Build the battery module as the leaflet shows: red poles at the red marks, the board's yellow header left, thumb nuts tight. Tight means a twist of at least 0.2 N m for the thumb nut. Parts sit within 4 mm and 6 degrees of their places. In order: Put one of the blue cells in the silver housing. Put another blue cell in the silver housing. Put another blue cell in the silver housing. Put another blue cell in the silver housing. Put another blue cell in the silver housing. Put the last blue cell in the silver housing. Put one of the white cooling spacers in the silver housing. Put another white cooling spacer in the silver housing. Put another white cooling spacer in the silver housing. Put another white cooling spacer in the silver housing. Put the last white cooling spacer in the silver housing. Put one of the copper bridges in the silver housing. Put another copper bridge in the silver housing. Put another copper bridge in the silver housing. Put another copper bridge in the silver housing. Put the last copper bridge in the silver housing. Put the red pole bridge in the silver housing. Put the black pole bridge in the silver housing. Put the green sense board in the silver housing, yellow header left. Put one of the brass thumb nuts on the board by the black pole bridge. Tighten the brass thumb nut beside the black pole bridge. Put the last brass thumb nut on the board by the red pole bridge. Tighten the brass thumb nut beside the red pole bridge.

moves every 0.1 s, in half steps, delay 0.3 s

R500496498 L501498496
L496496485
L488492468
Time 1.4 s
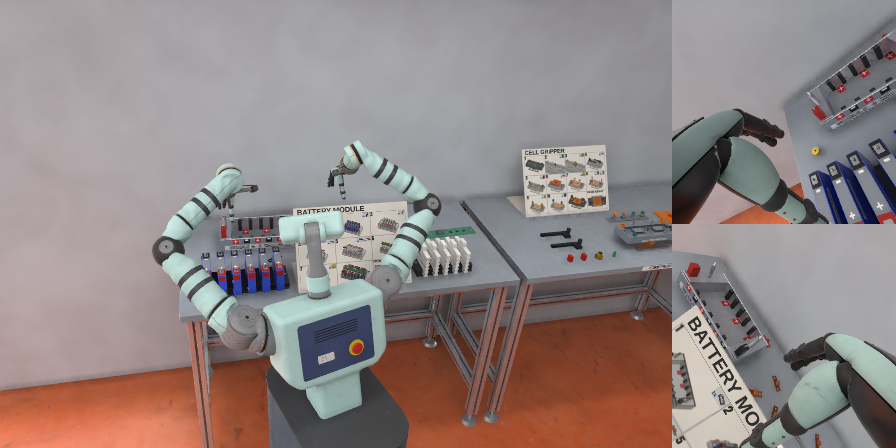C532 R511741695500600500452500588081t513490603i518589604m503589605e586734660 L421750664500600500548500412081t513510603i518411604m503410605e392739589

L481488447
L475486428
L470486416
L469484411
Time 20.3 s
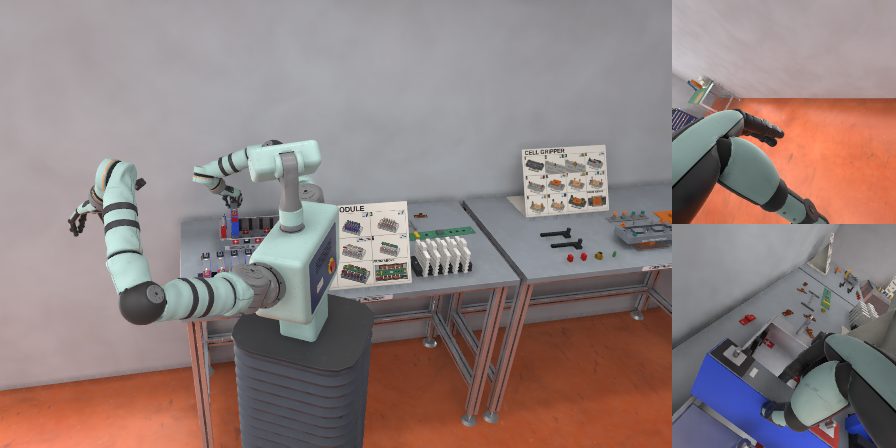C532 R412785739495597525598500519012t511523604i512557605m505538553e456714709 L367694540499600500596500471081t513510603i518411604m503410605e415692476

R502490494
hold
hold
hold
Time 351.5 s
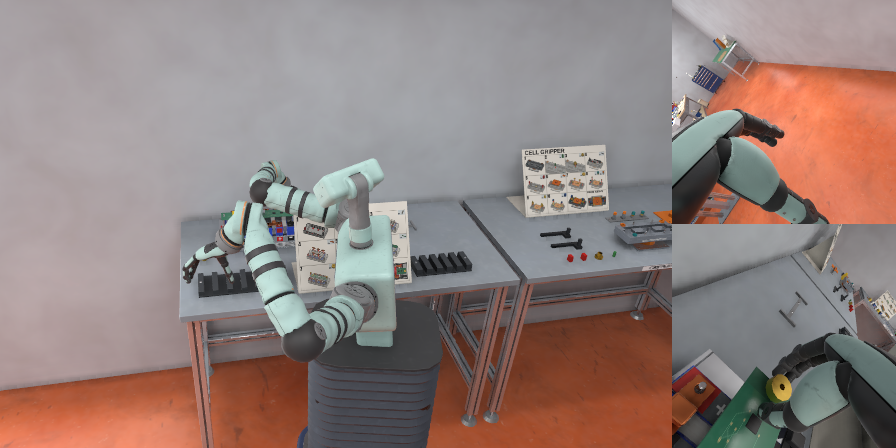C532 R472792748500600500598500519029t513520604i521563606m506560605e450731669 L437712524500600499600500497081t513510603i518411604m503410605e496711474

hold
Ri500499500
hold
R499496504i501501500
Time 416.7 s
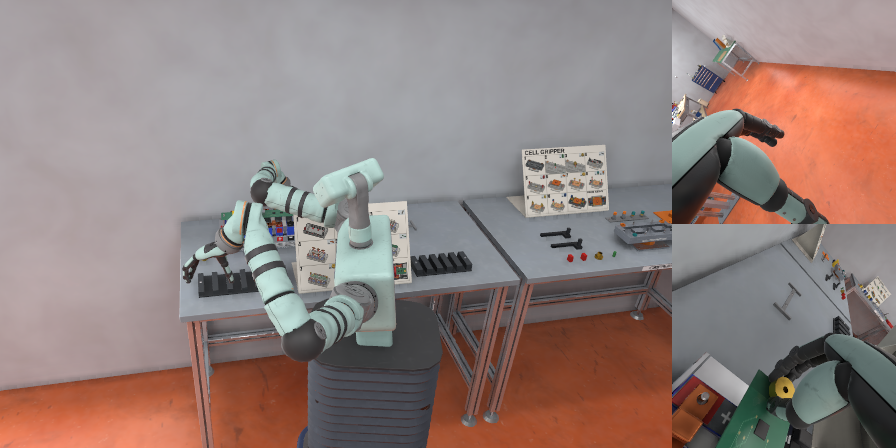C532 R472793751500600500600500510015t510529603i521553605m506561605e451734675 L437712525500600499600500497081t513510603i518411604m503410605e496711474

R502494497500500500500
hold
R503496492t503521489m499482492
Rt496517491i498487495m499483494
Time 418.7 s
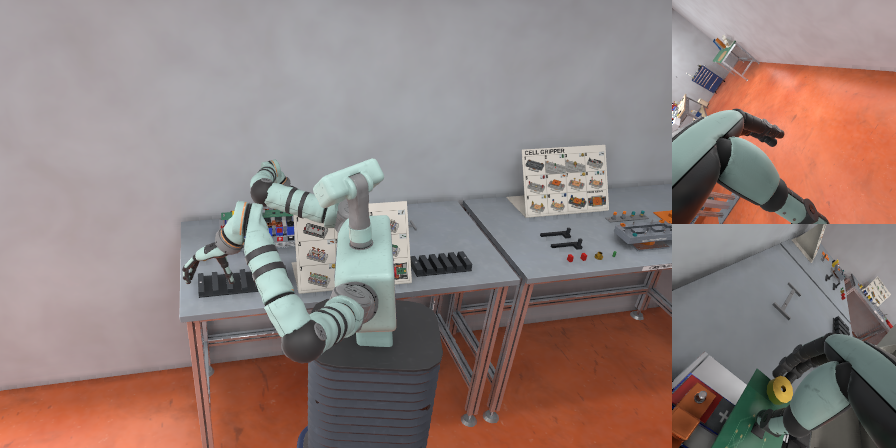C532 R472793751500600500600500510033t512516604i520561606m505562606e451734675 L437712524500600500600500497081t513510603i518411604m503410605e496711474

Rm500496499
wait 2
Rm500496499
R501498498500490500500
R501498496499462502500
R501498496500438503500m500495499
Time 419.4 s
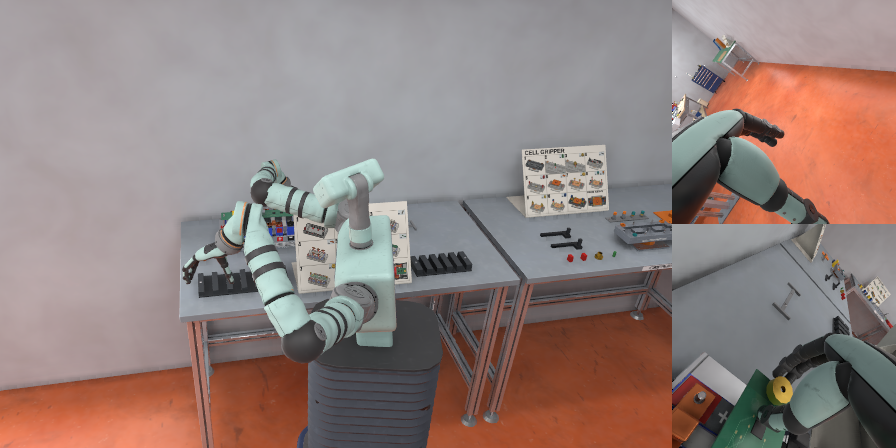C532 R472793751500600500600500510031t513518604i520561606m505562605e451734675 L437712524500600500600500497081t513510603i518411604m503410605e496711474

R501498496502428501500e492494445
R500498497501438498500m500496500
R500496500501468498500
hold
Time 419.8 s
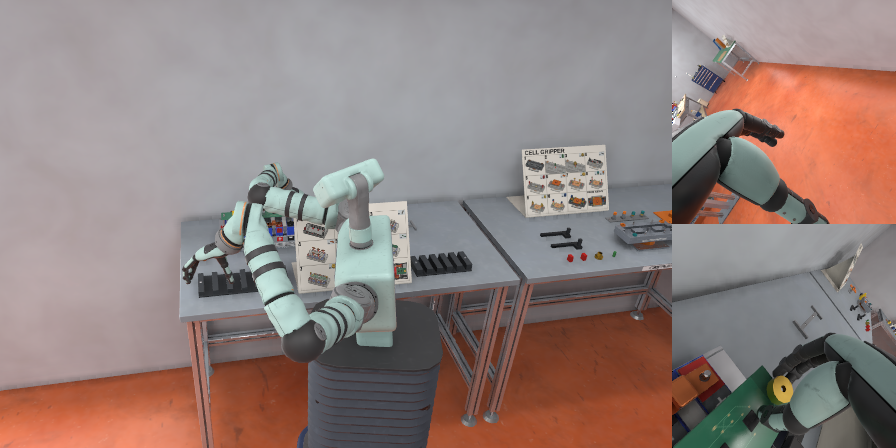C532 R472793750499600500588501548030t513518604i520561606m505561605e449734666 L437712524500600500600500497081t513510603i518411604m503410605e496711474

hold
Rm501497499
Rt500504500i500495500m501498499
R499498502t500509500m501499499
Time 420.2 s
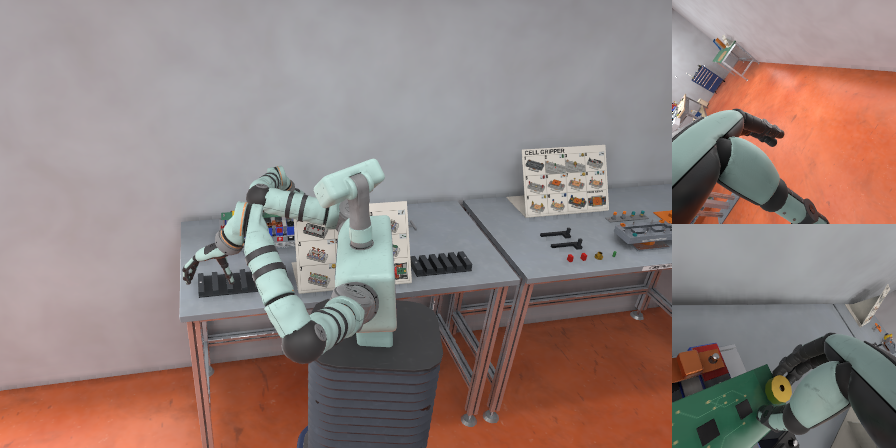C532 R472793750500600500580500560030t513518604i520561606m505560606e449733663 L437712524500600500600500497081t513510603i518411604m503410605e496711474

R498498503t500504500i500494500
Rt500504500i500500499
R499498502500506500500t500503500m500499500
R500498500500528500500m500499500
R500498500500548500500t499500500i500499500
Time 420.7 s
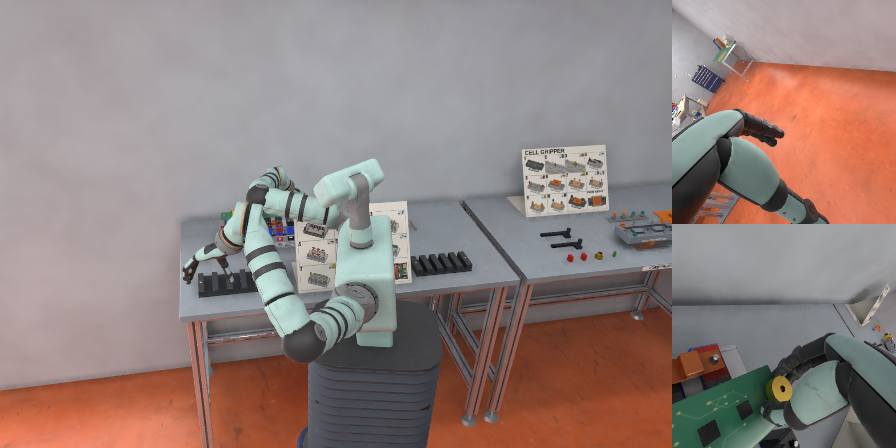C532 R472793750500600500580500560023t513524604i520558606m506561605e449733663 L437712524500600500600500497081t513510603i518411604m503410605e496711474

R502498501500554500500t500507497i499494499m500494498
R502498501499554502500t502517493i499488498m499488496e509494543
R503498500499554502500t503527487i498484495m499483493
R502496497500544500500m499483494
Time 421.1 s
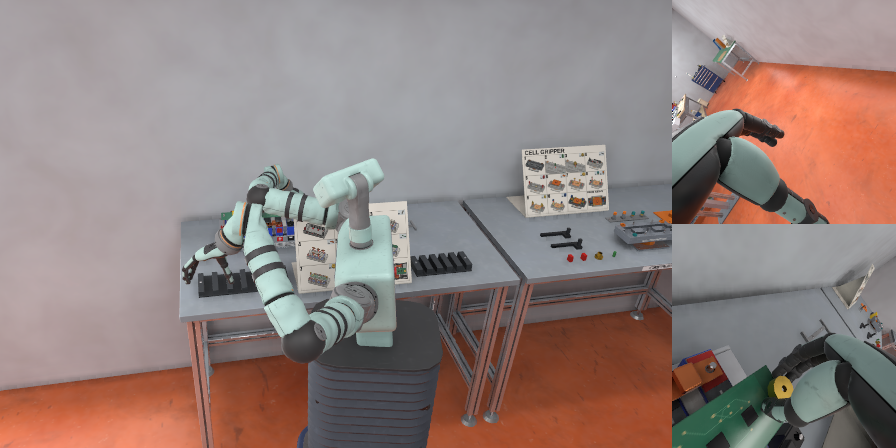C532 R472793750500600500593500538023t513526604i520559605m506563606e450735669 L437712524500600500600500497081t513510603i518411604m503410605e496711474

R502496497500524500500i497486495m499483494
hold
hold
Ri498487496
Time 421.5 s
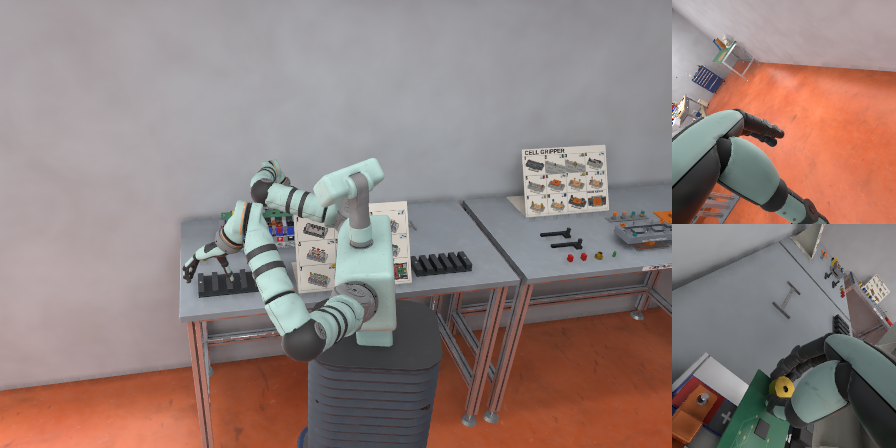C532 R472794751500600500600500503016t512530603i520555604m506561605e452734677 L437712525500600499600500497081t513510603i518411604m503410605e496711474

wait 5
R502496497
hold
hold
hold
Rt504519492i498491497m500487496
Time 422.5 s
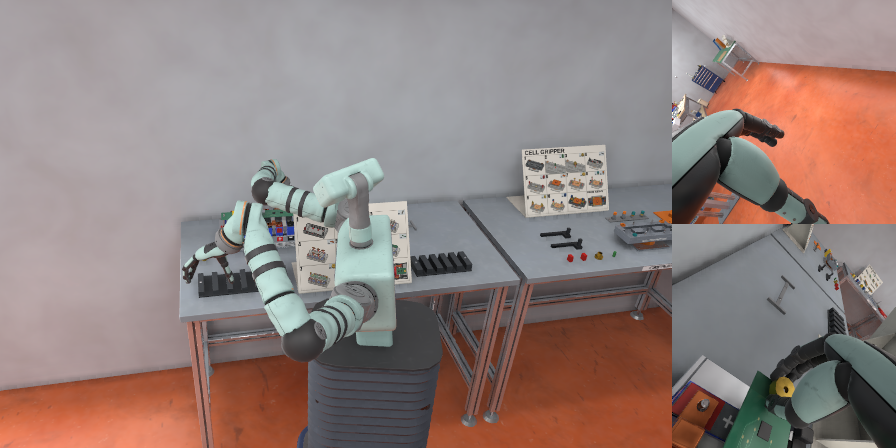C532 R472793751500600500600500502015t512530603i520555605m505561605e452734677 L437712524500600499600500497081t513510603i518411604m503410605e496711474

Rt501507498i499497499m500496499
Rt500499500i500501500m500501500
Rt500499500i500501500
Rt500498500i500501500m500502500
Rt500498500i500502500m500502500
Rt500498500i500502500m500503500
Rm500502500
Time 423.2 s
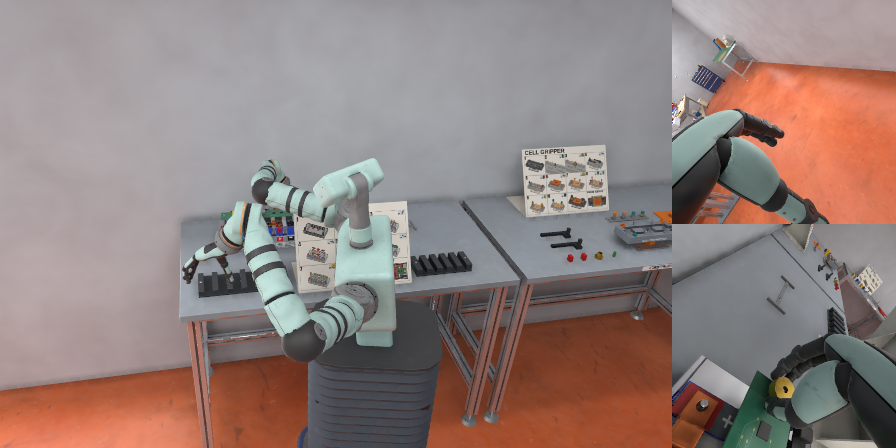C532 R472793751500600500600500502020t512528603i521557605m505563605e452734677 L437712524500600500600500497081t513510603i518411604m503410605e496711474

Ri499501500m500499500
Rm500497500
Rm500496500
Rm500496500
hold
Rm500497500
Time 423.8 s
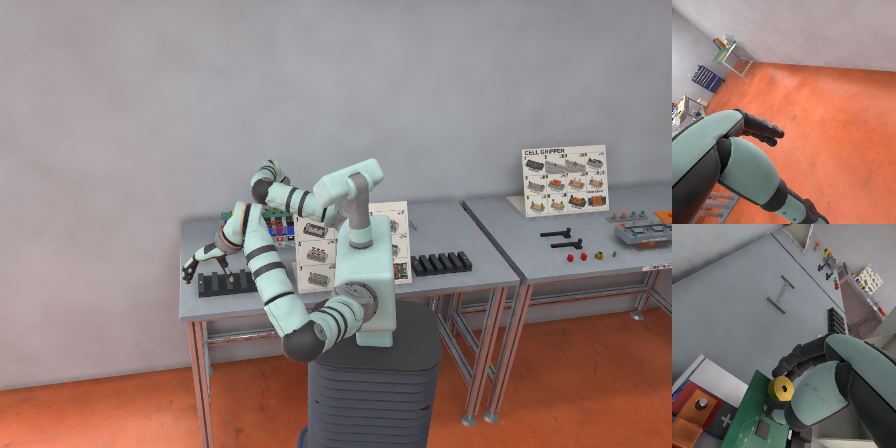C532 R472793751500600500600500502024t512526603i520560605m505564605e452734677 L437712524500600500600500497081t513510603i518411604m503410605e496711474

Rm500497499
Ri500499499m500496499
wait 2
R500496497500466500500i501500500m499496499
R498498496500430500500
R499496494500418500500m500495499e487502435
R501496496500424500500i500499501
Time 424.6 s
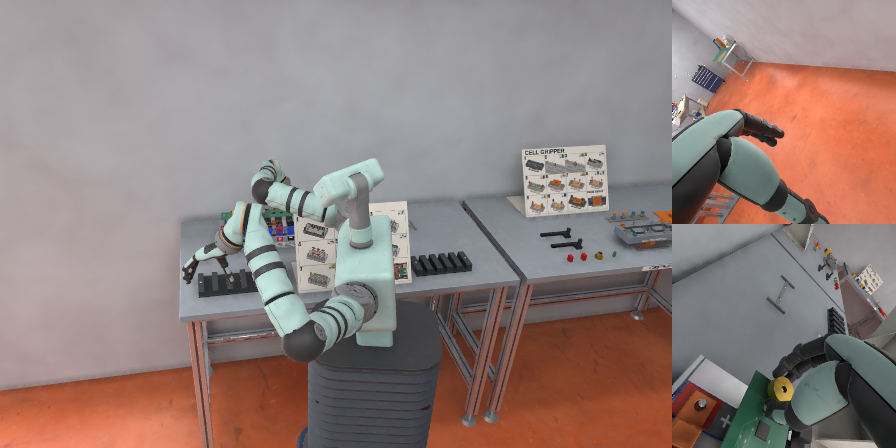C532 R472793751499600500599501512022t512526603i520559604m505562605e451735674 L437712524500600499600500497081t513510603i518411604m503410605e496711474

R501496498503452500500
Ri499498500m501495498
Ri499498500
Ri499498499
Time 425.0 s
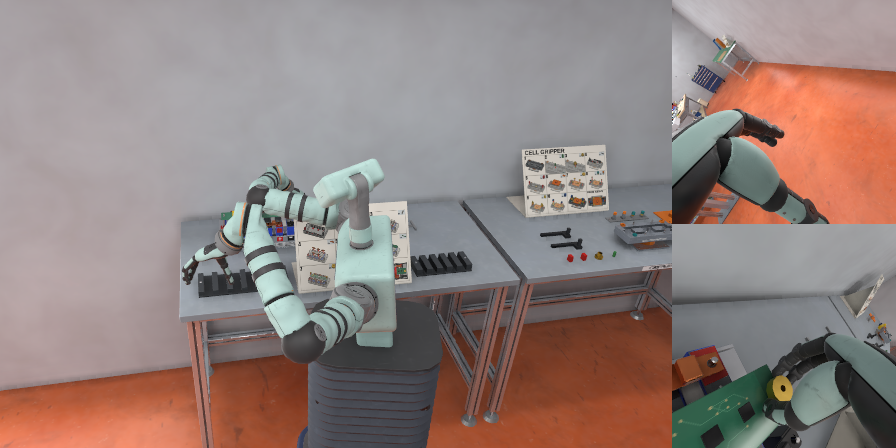C532 R472793750499600500581500559022t512526603i521560605m505561606e449734663 L437712524500600500600500497081t513510603i518411604m503410605e496711474

R500498500t501498501i499497500m500498499
Rt501500501i500498500m500499500
Rt501501501i500501500m501500500
R500498500
R500498500499502502500t501503499i499497499m500497499
R502498501499522502500t502514495i499491498m500491497
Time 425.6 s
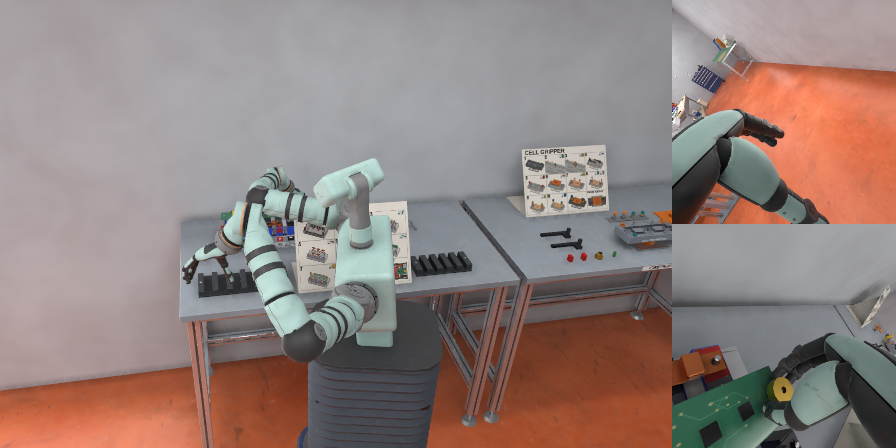C532 R472793750500600501580500560022t513525604i520559605m505562605e449735663 L437712524500600500600500497081t513510603i518411604m503410605e496711474

R502498501498544499500t503524489i498485496m499485495
R502498501498554499500t503526488i498484496m499484495
R503498500500554500500m499483494e507496542
R503496495500554500500m499482494
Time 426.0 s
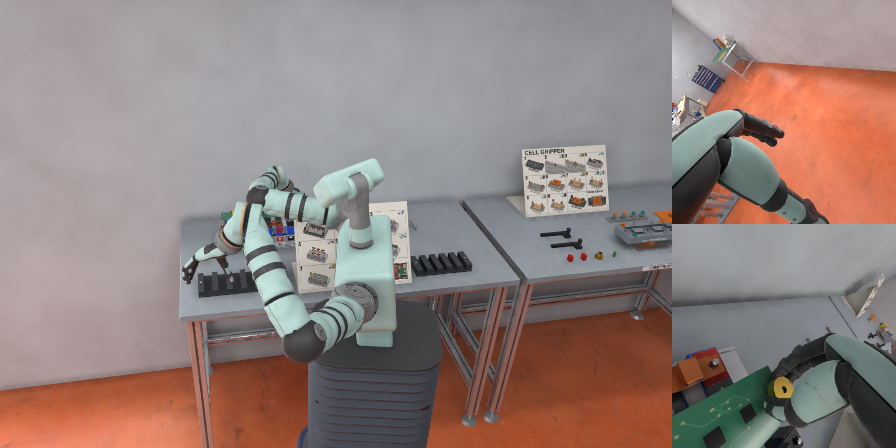C532 R472793750499600500589501546017t513529603i520557605m506562605e449736666 L437712524500600500600500497081t513510603i518411604m503410605e496711474

R505496493499556502500m499481493
R503496492499556502500m499480493
R501496491500552500500t502523488i498489496
R501496488500532500500
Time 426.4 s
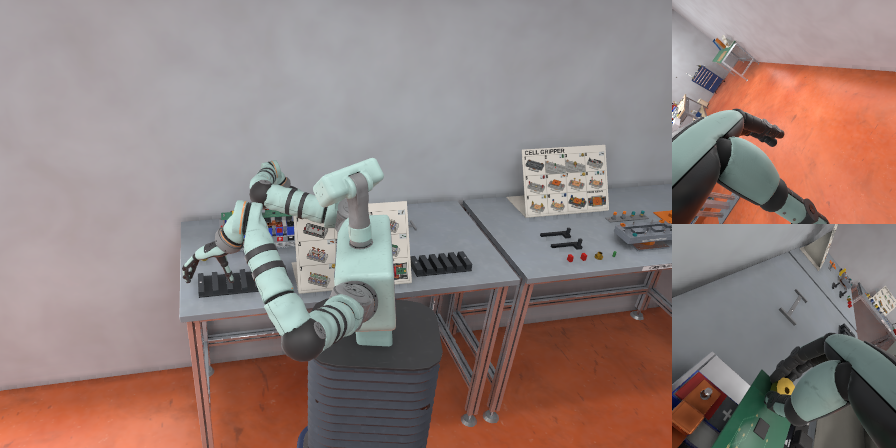C532 R472793752500600500600500506013t514532603i520553604m505562605e452735676 L437712525500600499600500497081t513510603i518411604m503410605e496711474

hold
R499496487
Rt499521489i498490496m499482494
hold
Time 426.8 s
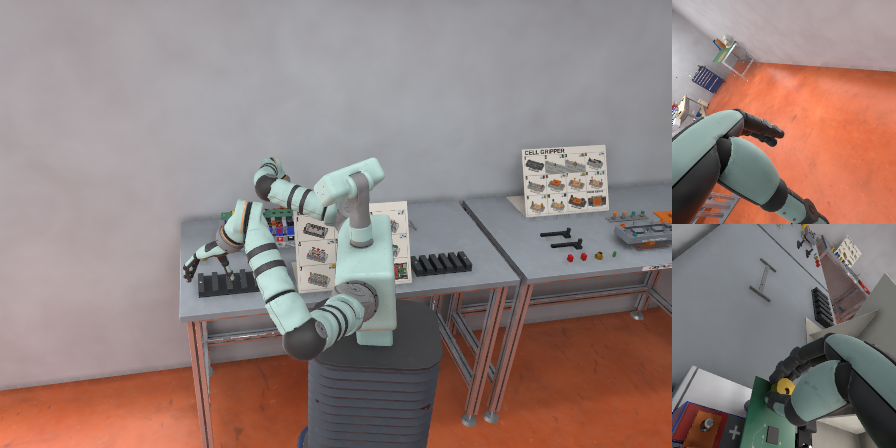C532 R473793752500600501598500482008t518535601i520550604m506561605e454734682 L437711525500600499600500497081t513510603i518411604m503410605e496711474

hold
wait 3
R502494494500500500500
hold
Ri498491497m498482494
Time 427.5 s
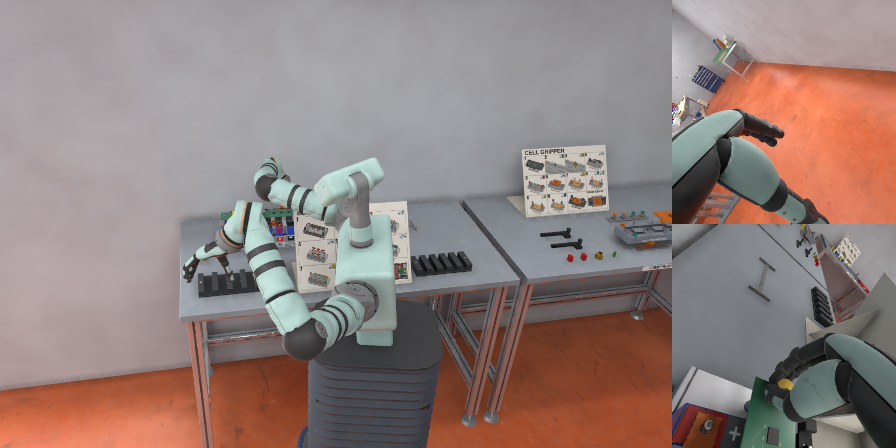C532 R473793752500600501598500482007t519536601i520550604m507561605e454734682 L437712525500600499600500497081t513510603i518411604m503410605e496711474

Rt496513493i498491497m498483493
Rt497513493
Rt496508496i499493497m498486494
Rt494492503i500502500m499493498
Rt492478506i501510501m499501500
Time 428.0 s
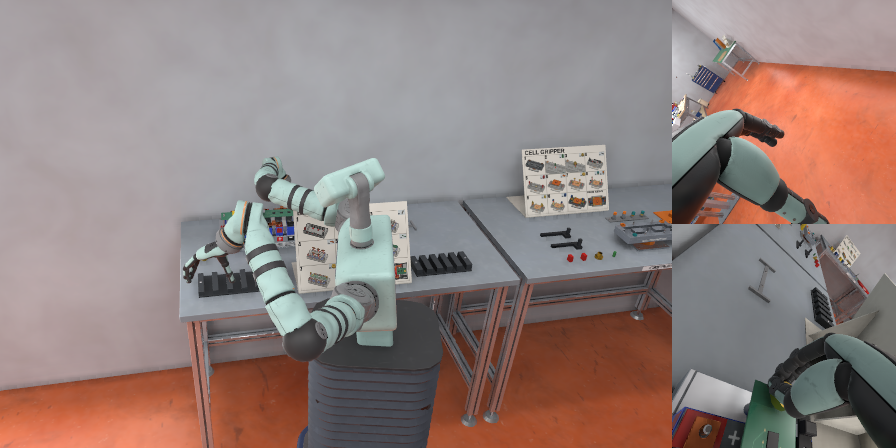C532 R473793752501600501598500482000t521544598i519549604m506558605e454734683 L437712525500600499600500497081t513510603i518411604m503410605e496711474

Rt492474506i501511501m499502500
Rt490472505m499502500
Rt490475503
Rt496491500m500499499
Rt500501500m500498499
